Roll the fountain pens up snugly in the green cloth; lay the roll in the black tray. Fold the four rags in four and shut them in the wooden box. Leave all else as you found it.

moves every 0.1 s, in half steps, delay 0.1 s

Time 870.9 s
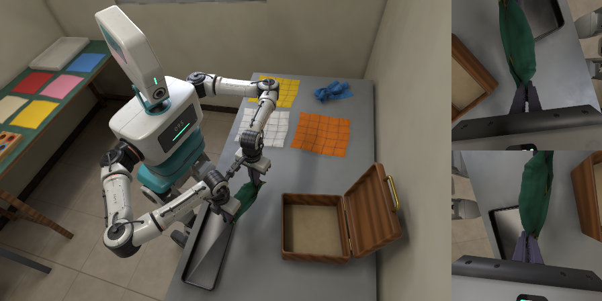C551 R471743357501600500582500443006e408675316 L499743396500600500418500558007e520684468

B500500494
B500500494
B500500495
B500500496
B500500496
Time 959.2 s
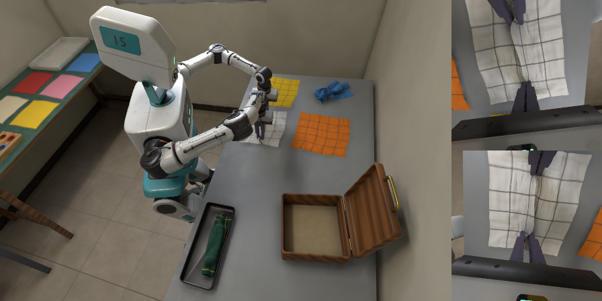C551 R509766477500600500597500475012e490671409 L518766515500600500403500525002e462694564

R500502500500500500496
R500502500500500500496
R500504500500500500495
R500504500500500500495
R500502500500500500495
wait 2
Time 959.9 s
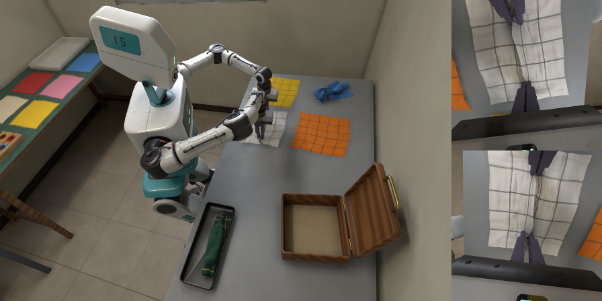C551 R509766477500600500597500475007e490671409 L518766515500600500403500525002e462694564

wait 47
R500498500 L500498502500498500500
R500492500500498502500 L500492502500496500500
R500486500 L500486500
R500480500500498500500 L498482498
R498478500 L498478500
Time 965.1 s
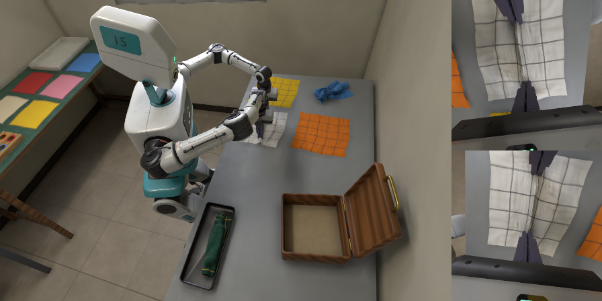C551 R509765476500600500597500476002e490670409 L518765515500600500403500524002e462693564

R498476500 L498474500e502484500
R498474500 L498472498e502484500
R498470498 L497472497e502486500
R497468497 L496468499
R495466497 L494466499
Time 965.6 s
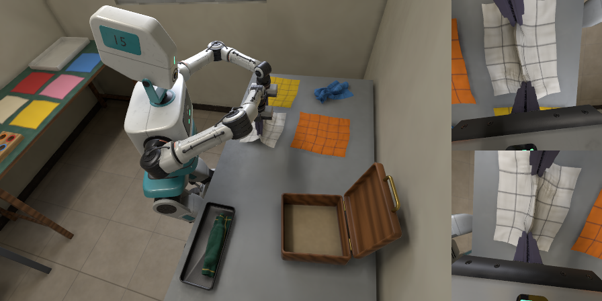C551 R508758476500600500597500477002e490666407 L518758514500600500403500524002e462690564

R493464496e495472495 L493464496
R491462494 L493462494500500502500
R488458489500502502500 L488458489
R483454484 L485456485502502502500
R478452479500500502500 L480452479501502504500
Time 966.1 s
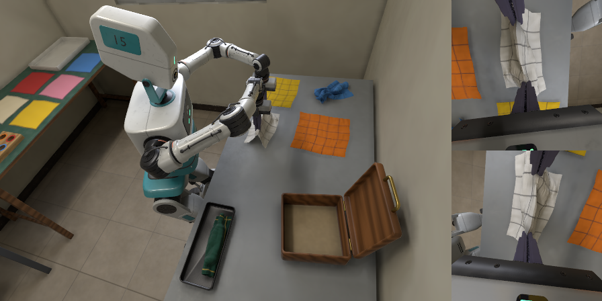C551 R506747475500600500597500476002e489659404 L516747513500600500403500524002e462686565

R475452474501500504500 L475450474501500504500
R473456472e493468464 L472456469501500504500
R470464469501500504500e491470465 L472462468501500504500
R470474467501500506500 L472474468501500504500
R472482468 L470484467501500504500
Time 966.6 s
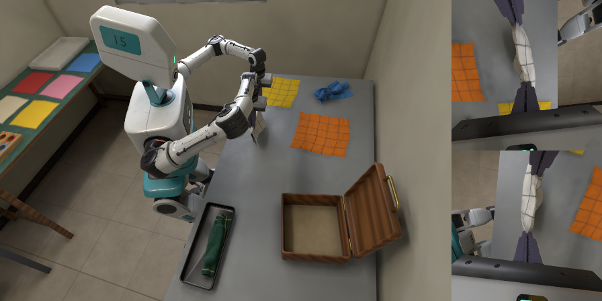C551 R499735467497600501597503476002e487651394 L509735505497600501403497524002e465681562

R473488466499500504500 L471490465501500504500
R469494463 L471492465
R468496460499500504500 L469494461499500504500e514492484
R466496458 L468496456e514490484
R466496456501502504500 L467496454e517484477
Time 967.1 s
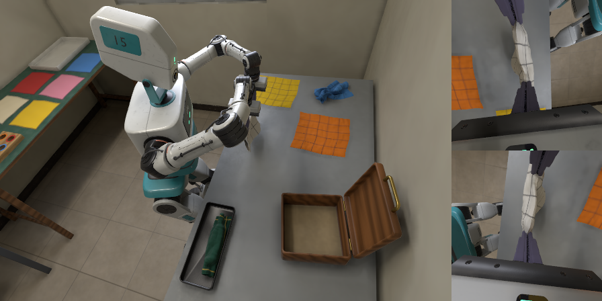C551 R491732457494600502597506476002e486647384 L501731495494600502403493524002e469679558

R467496454 L465496454502502502500e518474475
R465496454 L465496452501502504500e518474475
R465498452499500504500 L465498454
R467498452 L467498454499500504500
R467498452499500504500e481494453 L469498453
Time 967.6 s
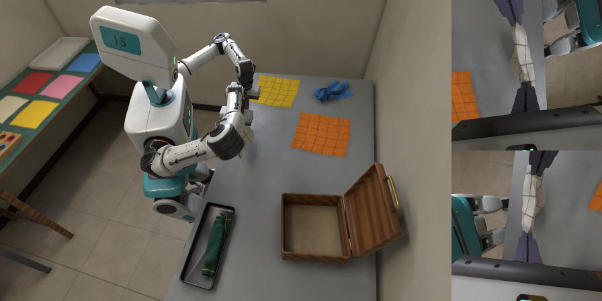C551 R482731444492600503596509475002e483645370 L492731482491600503404491525002e474674551

R467498454501500504500e479494455 L467498452501500504500
R469500455 L469498455
R471504455499500504500 L471504455499500504500
R471508455499500504500 L471510455499500504500
R476518460501500506500 L476520460501500506500
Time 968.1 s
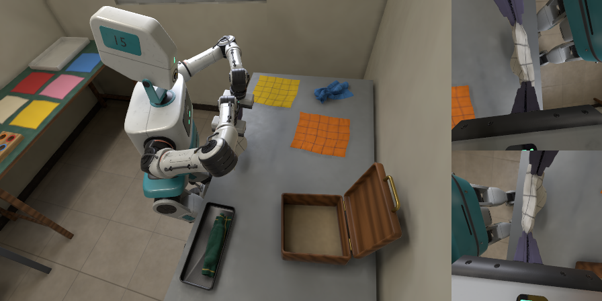C551 R474731431489599503596512475002e478645357 L483730469489599503404488525002e480673541

R485530466501500506500 L485530466501500506500
R507538477501500506500 L509538477501500506500
R530538486501500506500 L530538486501500506500
R541534488502500509500e510528492 L541534488503500507500
R546530487502500509500 L546530487503500507500
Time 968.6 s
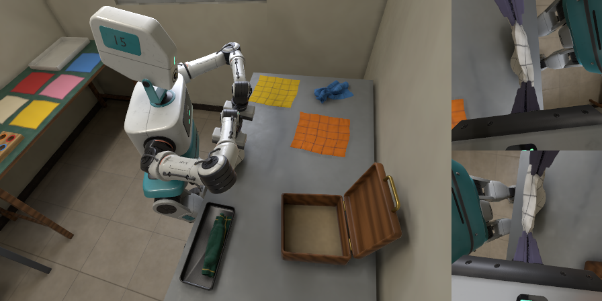C551 R473739423483599504595517475002e478652348 L483739461483598504405482525002e484678533

R546528487502500509500 L546528487502500509500
R546528487502500509500 L545528489502500509500
R546528487503500507500 L545528489501500506500
R544528487501500506500 L544528487501500506500
R541528488501500506500 L541528488503500505500
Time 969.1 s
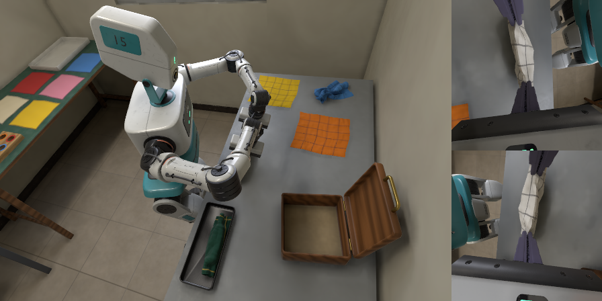C551 R486747420475597507593526476002e481660347 L495747458474596506407474525002e487683525

R539528490503500505500e509518506 L539528490503500505500
R537526489501500504500 L537526489501500504500
R535524491501500504500 L535524491501500504500
R530524492501500504500 L530524492501500504500e503502466
R528522494501500504500 L528522492e503504468
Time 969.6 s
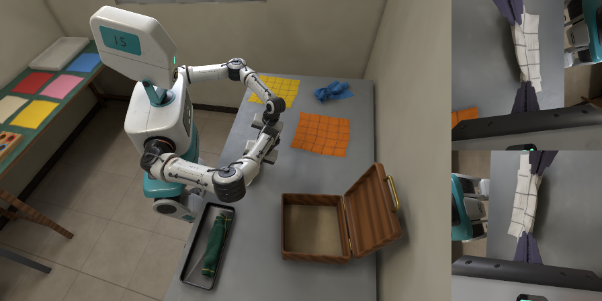C551 R496754417469595508592532477002e484666349 L506754456469595508408468524002e488687514

R526520493 L526518491500500502500
R524518493502500502500 L524520495502500502500
R522518494 L522518494502500502500
R519516496500500502500 L518516494
R515512495 L515514495500500502500
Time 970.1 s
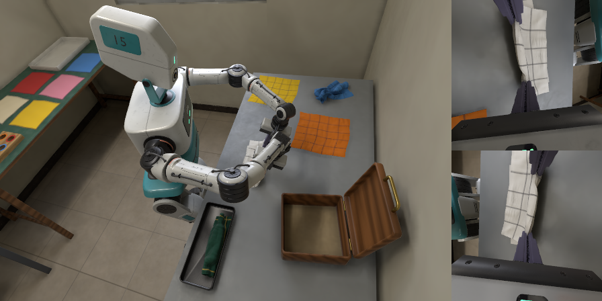C551 R503760416466593509591536477002e486671352 L513760454465593509410464524002e488690505

R513510497502500500500 L515510497
R513510497502500500500 L511508496502500500500
R509508498 L509508498502500500500
R504504499
hold
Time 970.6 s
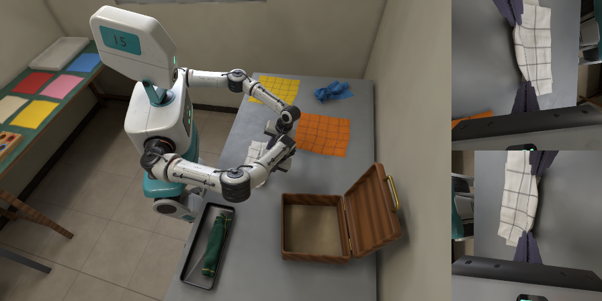C551 R507763415464593509590537477002e487674353 L517763453464593509410463523002e488691499

hold
hold
R502500500501500504500
R506502499504500511500 L502500498
R509502498505500517500 L504502499500500502500
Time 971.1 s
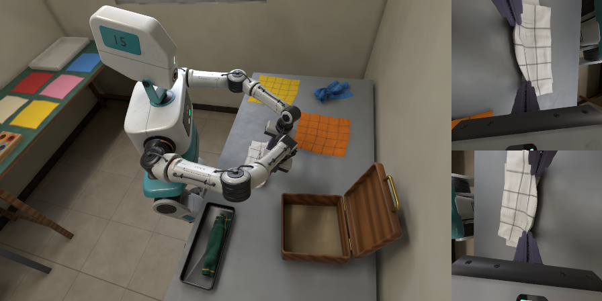C551 R507763415462592510589539478002e487674354 L517763453464593509410463523002e488691499

R513502497504500519500
R515502497506500520500 L502502498502500502500
R515504497506500522500 L502502498
R515504495506500522500 L502504498
R513502497506500520500
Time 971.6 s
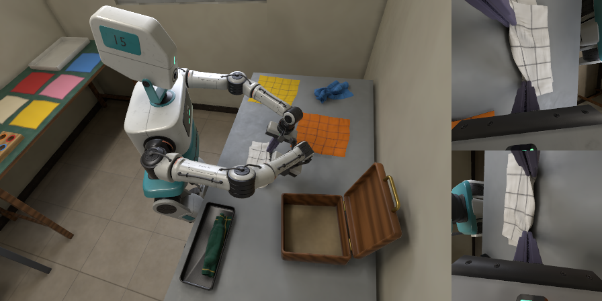C551 R511763414445582514580557480002e491682361 L518763452463592510411462523002e488692496

R511500498505500515500 L502502498
R509500498502500511500 L502500498500500502500
R504500499501500506500
hold
hold
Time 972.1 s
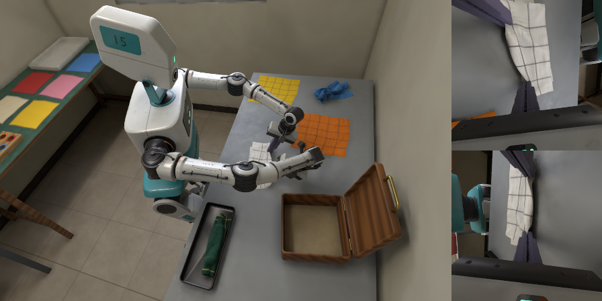C551 R513763413436575517573566482002e493689370 L518763452462592510411461523002e487692495

hold
R500500500500500500510 L500500500500500500510
hold
hold
hold
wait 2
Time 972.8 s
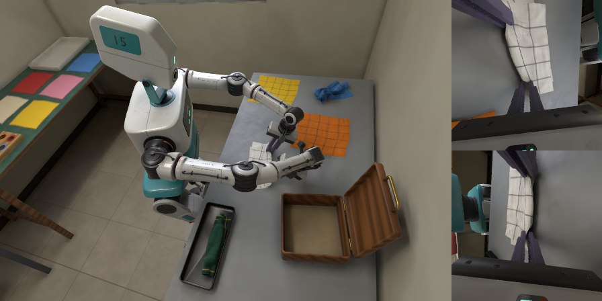C551 R513763413436575517573566482012e493689370 L518763452462592510411461523012e487692495

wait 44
R500500500500500500508 L500500500500500500508
R498498500 L500498502
R498496500500500500516 L498498502500500500516
R496494501 L494496501
R496492501 L492494500
R500494500e500488498 L496492501
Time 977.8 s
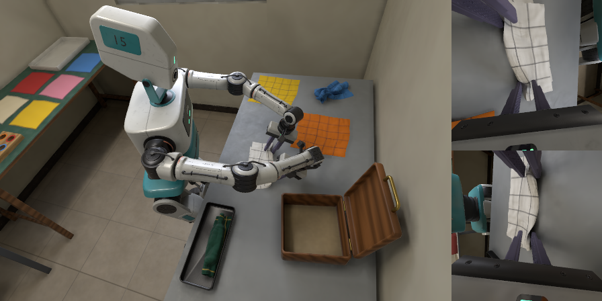C551 R512762414436575516573566482028e493689369 L517763452462592510411461523028e488692496

R502488500 L500488502
R511480498 L504476499
R517474495 L509468498
R513478497499500496500 L509472498500500498500
R507484497496500491504 L504480499499500494505
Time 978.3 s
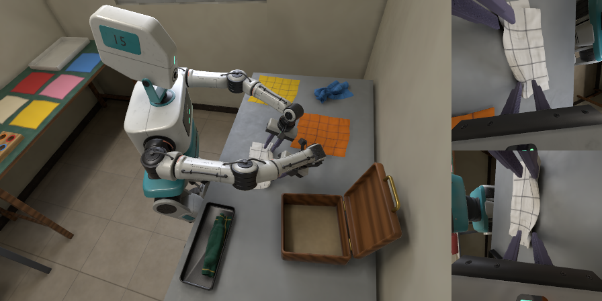C551 R515758413436575517573566482028e493686370 L518758452462592509411461524028e488689496

R502484498495500485500 L502476500498500491500
R500478498494500478507 L504470501496500489509
R500472500493500474500 L504468499497500487500
R500472500492500472504e482446461 L502468498497500485509e502472537
R496472501492500472500e479446465 L502468500495500485500e501470541
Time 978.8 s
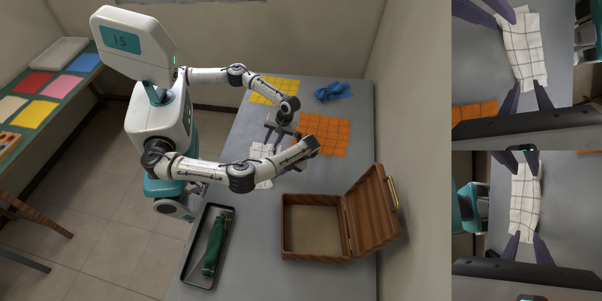C551 R515752413450586513583552479035e490676361 L519751452471595508408470524037e489685503

R491470504494500472503e476448466 L499470506495500485503
R487470505494500472500 L496470507495500485500
R482472506494500472504 L494472509495500485503
R476472507493500474500 L492476510495500485500
R474472509491500474500 L491478512495500485503
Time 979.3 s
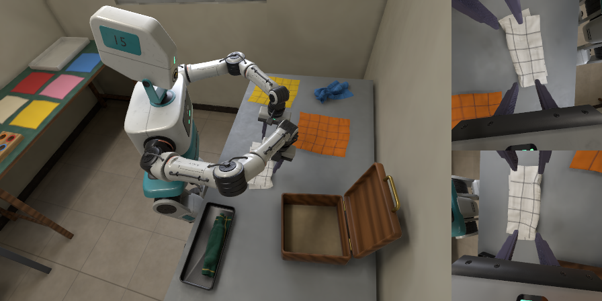C551 R513745414476597507594525476046e484662352 L518742454486599504404486525046e488678515

R474474509493500476500 L489482514497500487500
R474478509494500478504 L489486514496500489500
R478484506495500483500 L492492510498500491500
R487490505496500489500 L494496507499500496500
R493496503 L497498503498500498500
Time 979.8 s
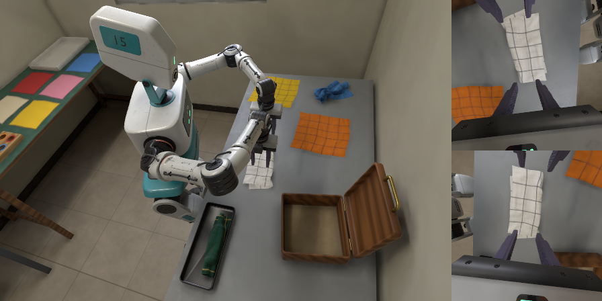C551 R506738416498600501597502475050e478653348 L516738457499600500403499525049e486675525

hold
hold
hold
R498502500500504500500 L503500503
R498502500500506500500 L509500508500500500497
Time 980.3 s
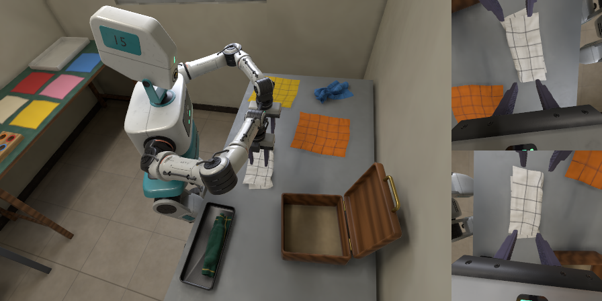C551 R505738416500600500597500475050e478652348 L515737457500600500403500525049e486675527

R496504499500510500500e497492503 L514498513500500498500
R496506501500514500500 L517498516
R494508501500516500500 L523496519498500498496
R494508499500518500497 L528496524499500496490
R492510500500522500500 L531498527499500496500
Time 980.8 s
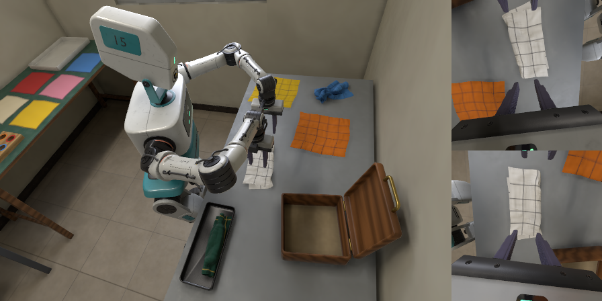C551 R504739416500600500594500465050e478651349 L519737461501600499403502525042e485675529

R492512500500524500500 L533498527499500496495
R490514500500528500500 L535498528499500496500
R490514500500530500500 L537498528499500496494
R490514500500530500500 L537500526499500496500e496496511
R487514501500530500500 L538500524499500494495
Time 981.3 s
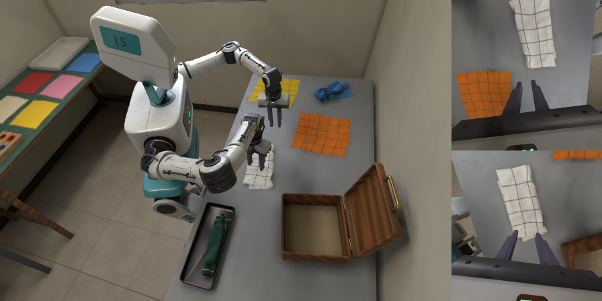C551 R501742416500600500582500443047e478651349 L528736469505600498403506525025e484676533

R487514501500530500497 L538498524499500494500
R490514500500530500500e499494504 L538500524499498496497
R490516500500530500500e499494504 L539502520499500496500
R488514499500530500500e499496504 L537504520499500494497
R490514500500530500497e502498502 L537508518499500494500
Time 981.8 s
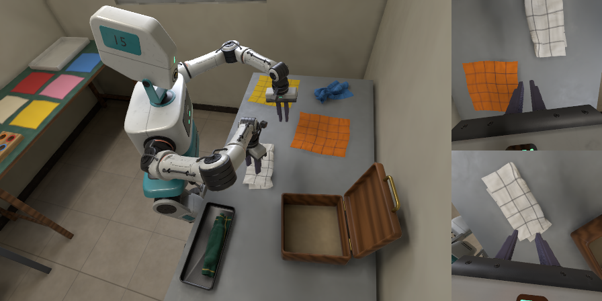C551 R498746416500600500562500422046e478650350 L539736476510599497404510525017e483676534

R490514500500530500500e502498502 L539512519499500494497
R487516501502530500500e501498504 L539516517499500494500
R487514501500530500500 L539520517497500493500
R490514500500530500500 L540522515497500493500
R490514500500530500500 L538522514499500494497
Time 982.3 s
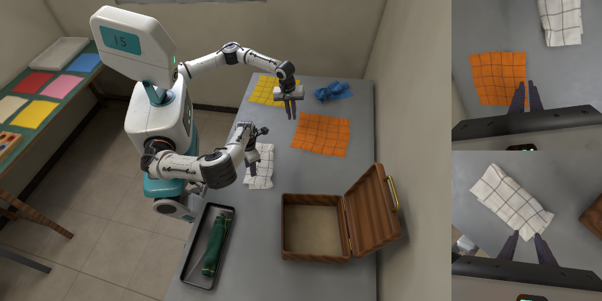C551 R495750416500600500537500407043e478649351 L549740481515599496404516525011e483678534

R490514500500530500497 L534520511499500494500
R488514499500530500500 L530520511499500496500
R488516499500530500500e505512497 L527518508499500496500
R490516500500530500500e506522491 L522516505499500496500
R490514500502528500500 L516512503
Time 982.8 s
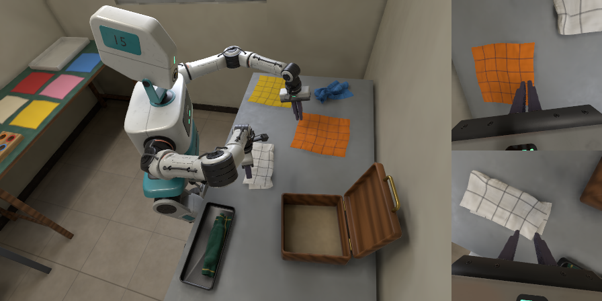C551 R492754416500600500509500400040e479651352 L558746484519598495405520525006e484681532

R490512500500526500500 L512508502500500498504
R490510500500524500500 L508504502500500498504
R492510500500520500497 L502502500500500500504
R494508501500516500497
R496506501500514500497 L500498500500500500497
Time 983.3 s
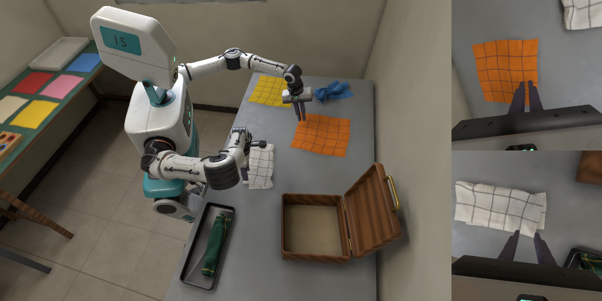C551 R489758416500600500484500401040e480653351 L561748485521598495406521525010e485683530

R498504502500512500497
R498506500500508500500 L500500500
R498514500
R498522500e509522498
R500526500e511530494
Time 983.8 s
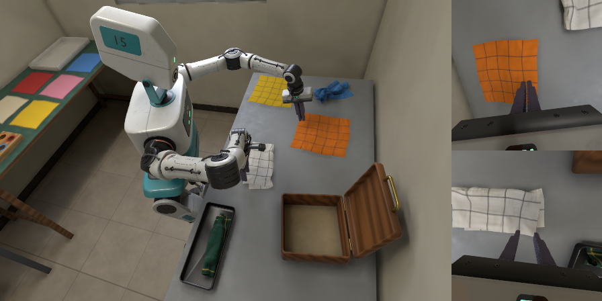C551 R488760416500600500475500403037e481654352 L561748485521598495406521525004e485683530

R500524500e509528496
R500518500
R502514500
R502508500
R500506500
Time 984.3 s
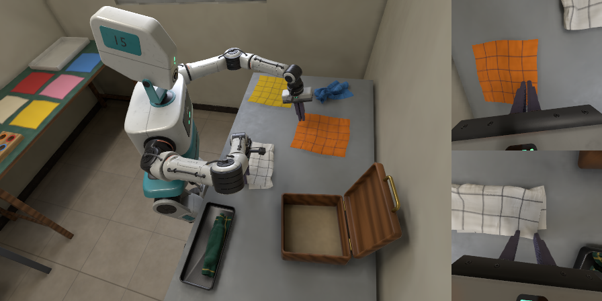C551 R488766416500600500475500403037e483660352 L561748485521598495406521525004e485683530

R500506500500500500497
hold
R498504500500500502500
hold
hold
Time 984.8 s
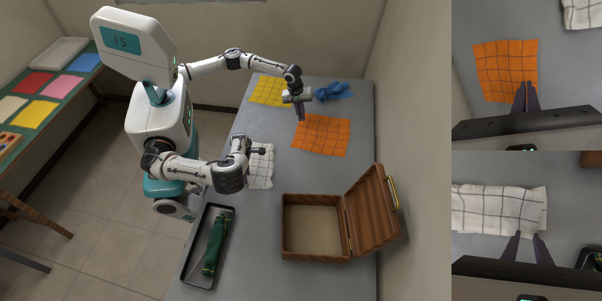C551 R488766416501600500475500403034e483660352 L561748485521598495406521525004e485683530

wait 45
R498504498500500502495
hold
hold
hold
hold
hold
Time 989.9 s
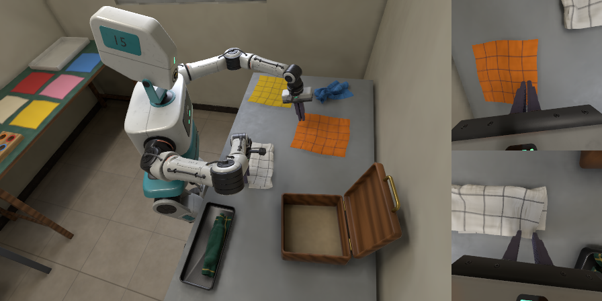C551 R488766416500600501475501403029e483660351 L561748485521598495406521525004e485683530

R498504498498500500496
hold
hold
hold
R498504498500500502496
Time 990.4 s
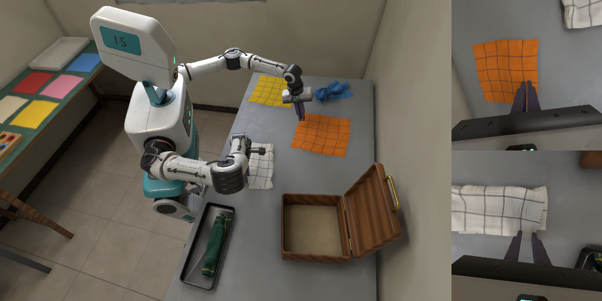C551 R488766416501600500475500403026e483660352 L561748485521598495406521525004e485683530

hold
hold
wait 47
R498504498498500502495
hold
hold
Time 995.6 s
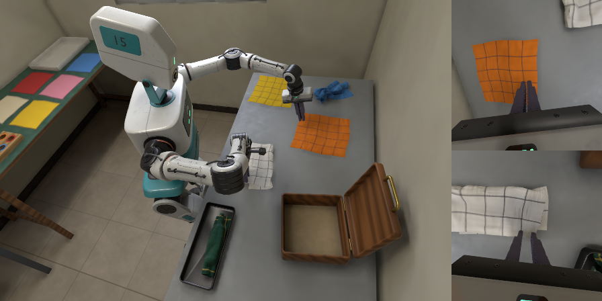C551 R489766416500600500476500403022e483660352 L561748485521598495406521525004e485683530

R498506498500500500500
hold
hold
R498504498500500502496
hold
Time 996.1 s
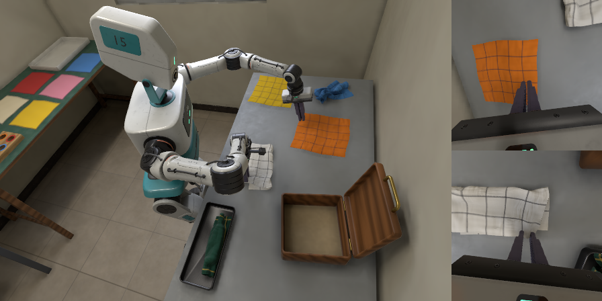C551 R489766416501600500476501403013e483660352 L561748485521598495406521525004e485683530

hold
hold
R498506498498502502496
hold
R498504498500500500500
hold
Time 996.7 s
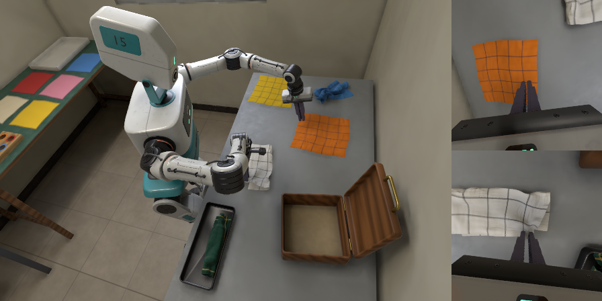C551 R489766416500600500475500403010e483660352 L561748485521598495406521525004e485683530

R498506498500500502497
R498504498498500502505
hold
hold
hold
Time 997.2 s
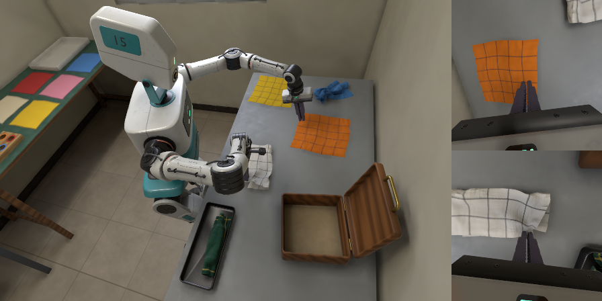C551 R489766416500600500475500403005e483660352 L561748485521598495406521525004e485683530

R498506500500500500495
hold
hold
hold
hold
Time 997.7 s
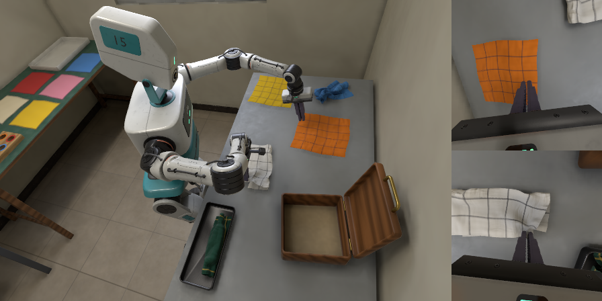C551 R488766416501600500475500403002e483660352 L561748485521598495406521525004e485683530

hold
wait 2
R500500500
R500494498
R502486498
R504478499
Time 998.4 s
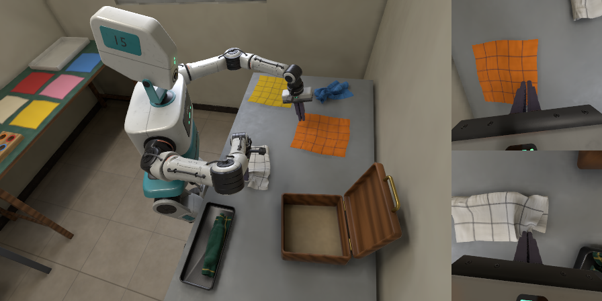C551 R489765416500600500475500403002e483660352 L561748485521598495405521525004e485683530

R507474497
R511470498
R515466497
R519464496
R521468496
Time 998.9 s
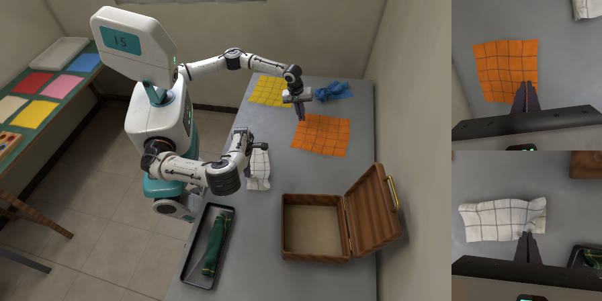C551 R492757415500600500475500403002e480657349 L561748485521598495406521525004e485683530

R522472494e493486496
R516488493e495492497
R508506491e499502496
R502522488e501512494
R499532485e502516492
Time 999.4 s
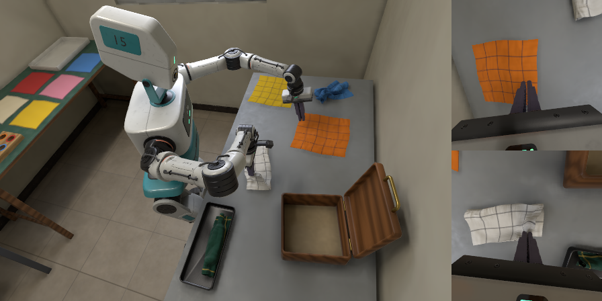C551 R496753414500600500475500403002e479655348 L561748485521598495405521525004e485683530

R496536489e503516495
R496534491e504514499
R493528494
R492524498
R494518501
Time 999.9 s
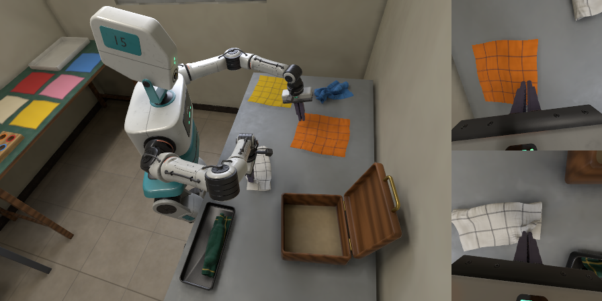C551 R494762411500600500475500403002e480659347 L561748485521598495406521525004e485683530

R496512501e504520493
R498506500e502516492
Re500504498
hold
hold
R498502502
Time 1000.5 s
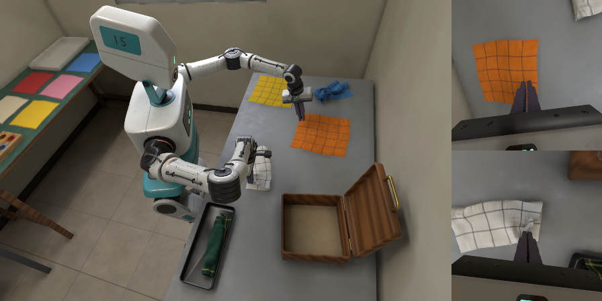C551 R494764411500600500475500403002e481662346 L561748485521598495405521525004e485683530

R496504501
R494506501
R494506501500500500510
hold
hold
